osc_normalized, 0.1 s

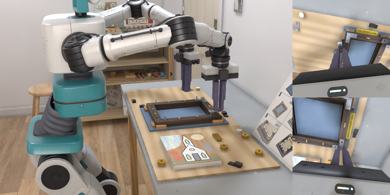R 555 -138 855, 0 0 -100, 100 -3 0, 11. L 496 74 873, 0 0 -100, 25 -97 0, 11. Base. Camera 18 -1316 1350, 20 92 -33, 98 -22 -3

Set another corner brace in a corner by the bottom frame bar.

[-0.001, -0.004, 0.000, -0.005, 0.000, 0.023, 1.00, -0.113, -0.085, -0.001, -0.004, 0.002, -0.050, 1.00, 0.000, 0.000, 0.000]
